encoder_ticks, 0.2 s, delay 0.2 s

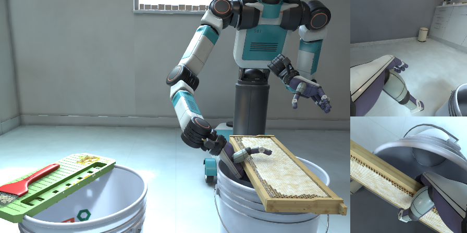R joints 53 29 -36 59 107 -63 84, 659 -114 382, 19 97 15, 3 14 -99, 63, tips 15 11 122, 21 104 119, 4 73 123, -12 77 120, -28 88 104. L joints -2 12 -47 143 -66 -97 118, 383 120 497, 65 -12 -75, -19 -98 0, 93, tips 15 10 122, 21 -103 119, 4 -105 123, -13 -106 119, -28 -102 98. Torso joints 44. Camera 1421 -376 705, -97 0 -24, 0 100 2
2645,2381,1643,2715,3263,1333,3006,63,15,11,122,21,104,119,4,73,123,-12,77,120,-28,88,104,2024,2181,1511,3677,1299,939,3396,93,15,10,122,21,-103,119,4,-105,123,-13,-106,119,-28,-102,98,44

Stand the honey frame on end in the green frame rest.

2644,2378,1643,2717,3263,1337,3008,56,15,14,122,21,104,119,4,65,123,-12,68,120,-28,86,106,2023,2182,1511,3678,1298,939,3398,93,15,10,122,21,-103,119,4,-105,123,-13,-106,119,-28,-101,98,44
